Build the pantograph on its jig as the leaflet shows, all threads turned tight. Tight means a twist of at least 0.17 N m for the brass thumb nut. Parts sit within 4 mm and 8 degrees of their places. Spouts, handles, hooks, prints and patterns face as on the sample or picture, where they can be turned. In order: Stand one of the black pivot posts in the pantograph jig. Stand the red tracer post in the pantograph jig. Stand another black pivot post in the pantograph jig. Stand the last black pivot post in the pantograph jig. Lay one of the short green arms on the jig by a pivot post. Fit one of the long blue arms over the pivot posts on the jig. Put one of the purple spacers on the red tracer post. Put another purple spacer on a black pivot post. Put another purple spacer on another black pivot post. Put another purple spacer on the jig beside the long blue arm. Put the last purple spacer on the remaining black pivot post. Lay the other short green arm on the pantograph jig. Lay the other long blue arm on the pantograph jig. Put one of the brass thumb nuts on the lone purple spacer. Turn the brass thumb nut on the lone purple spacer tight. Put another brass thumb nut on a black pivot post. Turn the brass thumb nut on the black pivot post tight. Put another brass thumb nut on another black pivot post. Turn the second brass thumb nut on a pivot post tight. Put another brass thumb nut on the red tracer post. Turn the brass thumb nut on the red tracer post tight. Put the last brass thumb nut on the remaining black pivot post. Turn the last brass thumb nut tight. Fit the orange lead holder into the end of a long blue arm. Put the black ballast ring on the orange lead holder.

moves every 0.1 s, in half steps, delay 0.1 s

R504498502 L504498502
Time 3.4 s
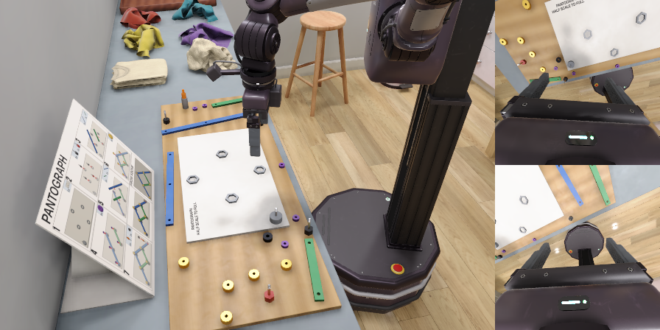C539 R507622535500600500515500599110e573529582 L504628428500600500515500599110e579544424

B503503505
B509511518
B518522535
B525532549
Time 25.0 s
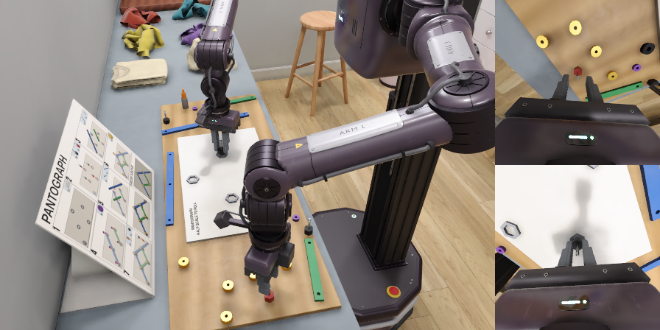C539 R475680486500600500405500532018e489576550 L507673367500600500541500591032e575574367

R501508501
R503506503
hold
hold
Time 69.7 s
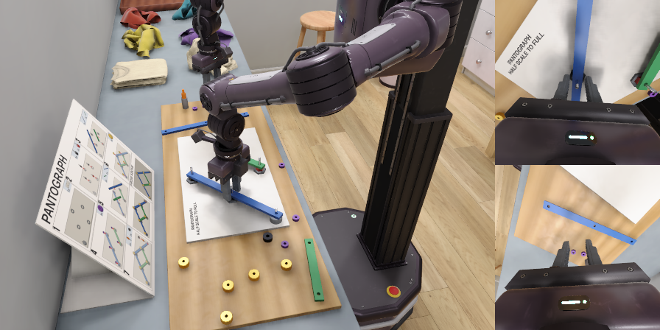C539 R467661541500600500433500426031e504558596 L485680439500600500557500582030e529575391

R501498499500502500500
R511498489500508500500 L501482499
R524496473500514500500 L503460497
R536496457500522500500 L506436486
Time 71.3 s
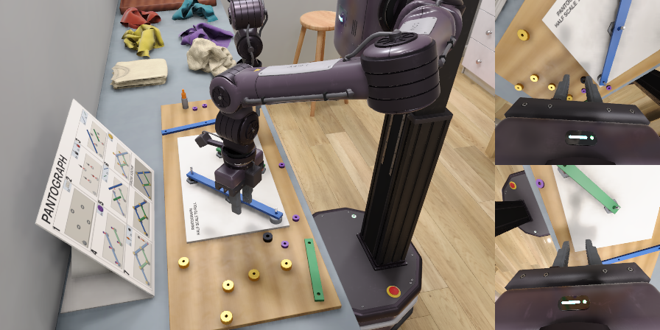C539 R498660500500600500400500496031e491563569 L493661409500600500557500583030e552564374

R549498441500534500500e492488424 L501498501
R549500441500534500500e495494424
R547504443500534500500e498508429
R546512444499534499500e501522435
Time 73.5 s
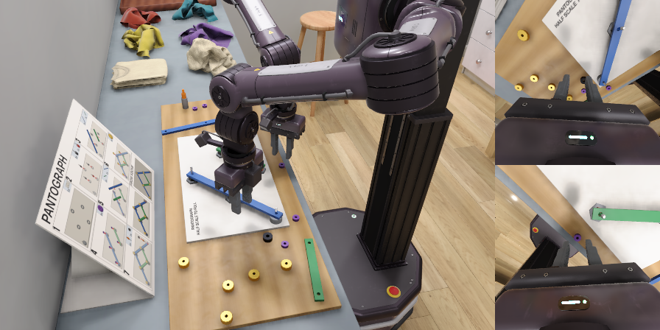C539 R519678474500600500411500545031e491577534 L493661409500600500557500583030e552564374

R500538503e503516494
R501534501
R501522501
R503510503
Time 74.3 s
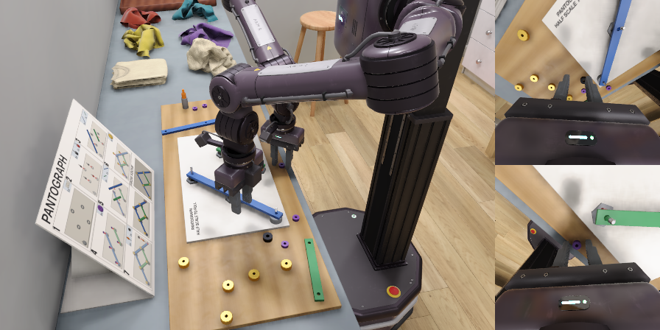C539 R519686474500600500411500545031e492581532 L493661409500600500556500583030e552564374

hold
hold
hold
hold
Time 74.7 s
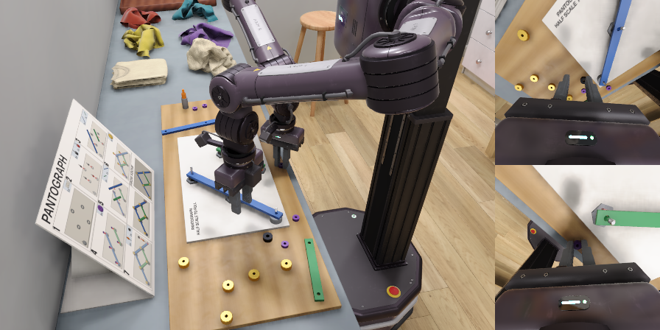C539 R519686474500600500411500545015e492581532 L493661409500600500556500583030e552564374

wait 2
R501484501
R501466501
R497446500
R490432498499502501500
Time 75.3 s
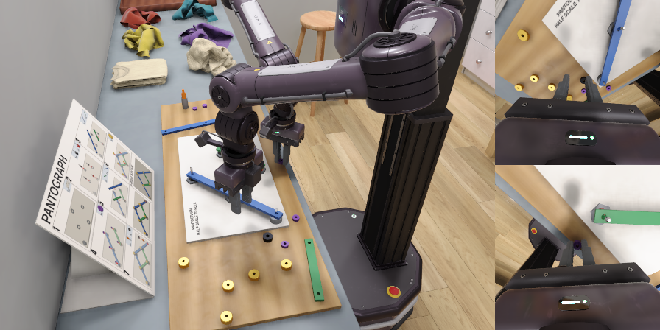C539 R519681474500600500411500545015e491579533 L493661409500600500556500583030e552564374

R472430491500506500500
R455440483500510500500e497462506
R442468475500512500500e499476496
R442498475500512500500e502498490
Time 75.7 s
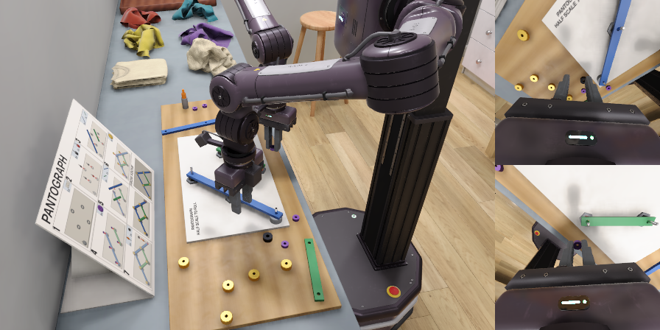C539 R511667471500600500413500550015e490571535 L493661409500600500556500583030e552564374

R461516485500508500500e500508489
R482520496
R496512499
R501504501
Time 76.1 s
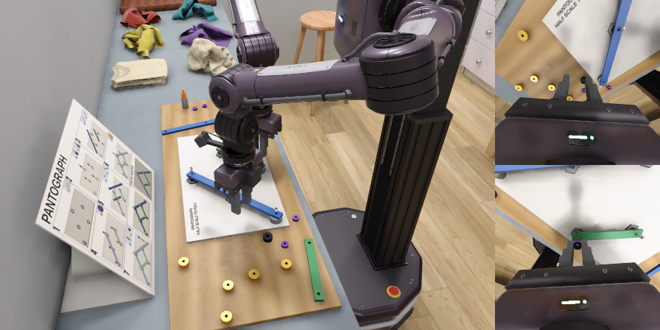C539 R503670467500600500416500554015e491571534 L493661409500600500556500583030e552564374

hold
hold
hold
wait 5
R501502501
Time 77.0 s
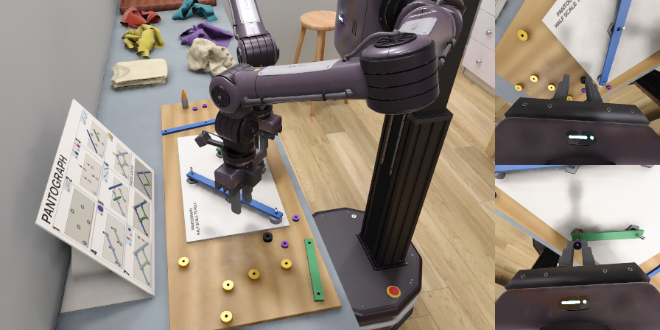C539 R503671467500600500416500554015e491572533 L493661409500600500556500583030e552564374

R503504503
R503506503
R501508501
R501508501504500507500
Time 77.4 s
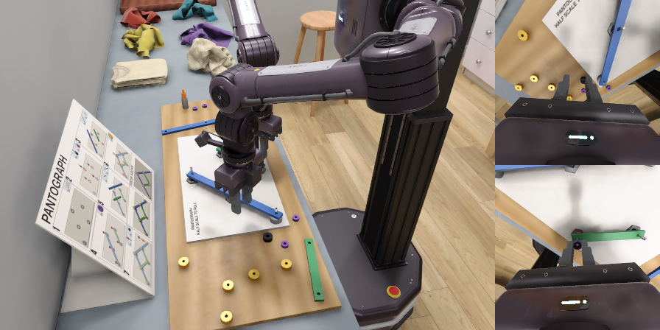C539 R503672467500600500416500554015e491572533 L493661409500600500556500583030e552564374

R504506501510500516500
R506506500511500517500
R504506501506500511500
R501508501500500503500
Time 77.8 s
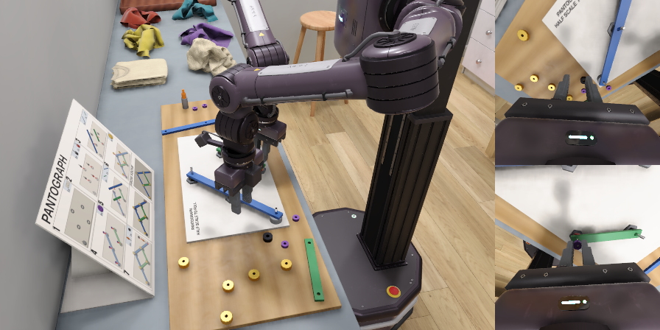C539 R504674467490599506417488554015e493573527 L493661409500600500556500583030e552564374

R499508504494500491500
R499506504489500483500
R499506504489500483500
R501508501
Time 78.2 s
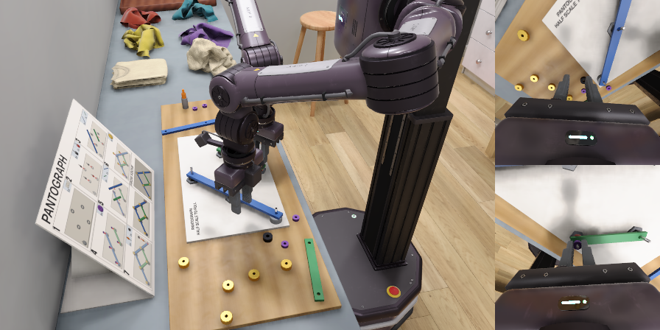C539 R503676467498600501416497554015e492574530 L493661409500600500557500583030e552564374

R503510500
R504510501
R503508503
hold
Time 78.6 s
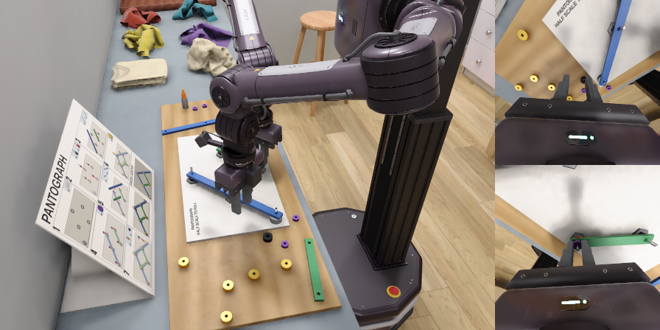C539 R504678467500600500416500554015e491576532 L493661408500600500556500583030e552564374

hold
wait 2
R501500501500500500516
hold
hold
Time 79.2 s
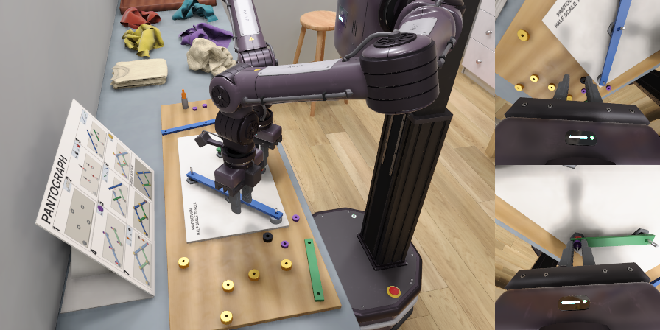C539 R503678467500600500416500554015e491576532 L493661409500600500557500583030e552564374

hold
hold
hold
R501492504 L507498504500496500500
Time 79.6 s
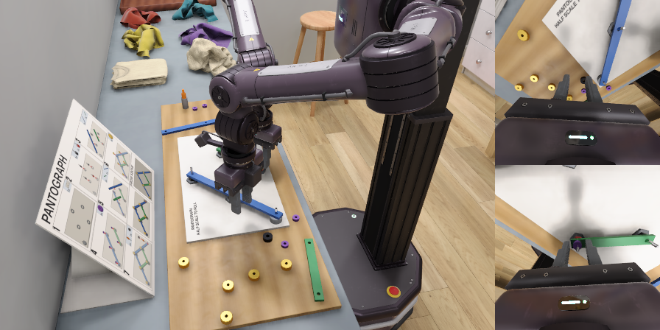C539 R503678467500600500416500554031e491577532 L493661409500600500556500583030e552564374

R501474504 L521496510500490500500
R497452508 L537494517500482500500
R487434524500504500500e493458532 L551496523499474501500
R474432545500510500500e490454552 L559498526499470501500
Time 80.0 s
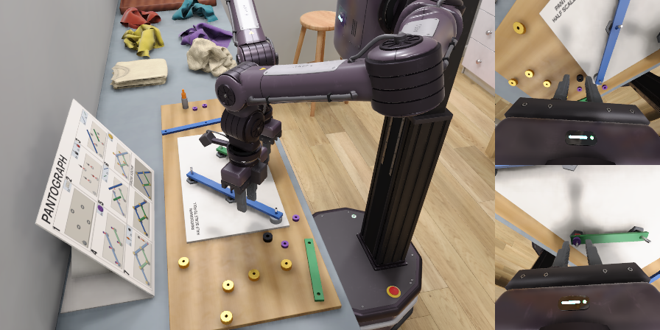C539 R503673468500600500416500554031e491574534 L497661410500600500550500587030e555564373

R460452567500514500500e491458571 L562498529500470500500
R451474581500518500500e496458574 L560500528501470499500
R445488587500520500500e499470582 L558504528500468500500
R445496587500520500500e503488581 L558510525500468500500
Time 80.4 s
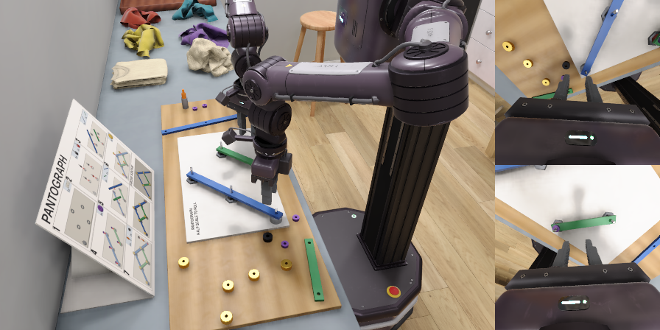C539 R494662481499600500422500563031e489563549 L510661416500600500529500596030e562566370

R445500587500520500500e508494579 L555520525501468499500
R445500587500520500500e512496575 L549534522500472500500
R447500588500522500500e516498574 L538550516500480500500
R447498588500522500500e519498568 L525554512500490500500
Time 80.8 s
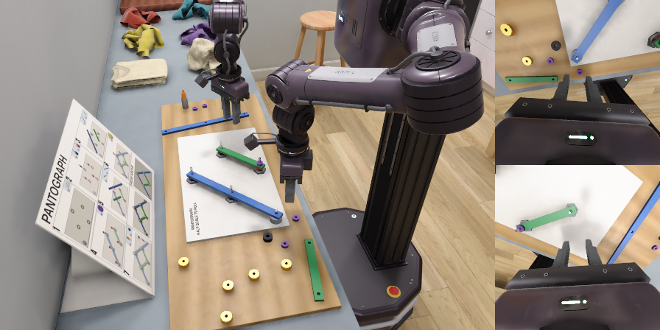C539 R480662503500600500434500576031e492561571 L523667421500600500503500600030e566570369

R445498587500520500500 L515544507500496500500
R445500587500520500500 L504530504
R447500588503520500500
R445498587501520501500 L503502500
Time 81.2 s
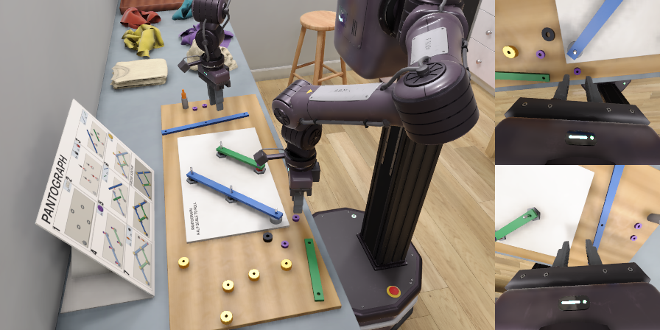C539 R469662519500600499446501584031e496561582 L525676422500600500500500600030e564573369

R447498586500520500500 L503498500
R448502587500520500500
R447510586501520501500
R451524579501518501500
